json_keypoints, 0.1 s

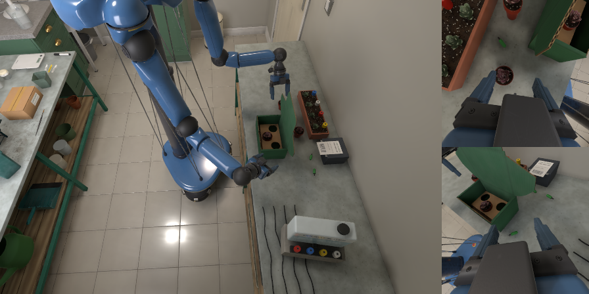R 609 -172 160, 24 78 -57, 96 -29 0, 78. L 497 284 113, 31 -36 -88, -73 -68 2, 80. Base. Camera 700 -716 1161, -28 44 -85, 88 48 -4
{"right": {"points": [580.8, -265.9, 229.0, 562.4, -157.6, 160.2, 656.1, -185.9, 160.3]}, "left": {"points": [459.7, 328.1, 218.1, 460.3, 250.2, 114.0, 533.7, 318.4, 111.6]}, "base": [0.0, 0.0, 0.000]}

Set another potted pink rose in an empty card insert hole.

{"right": {"points": [580.9, -266.0, 228.8, 562.6, -157.7, 160.1, 656.2, -186.0, 160.2]}, "left": {"points": [475.2, 349.1, 211.5, 468.3, 271.1, 107.6, 550.1, 329.1, 107.0]}, "base": [-0.2, 0.1, 0.000]}
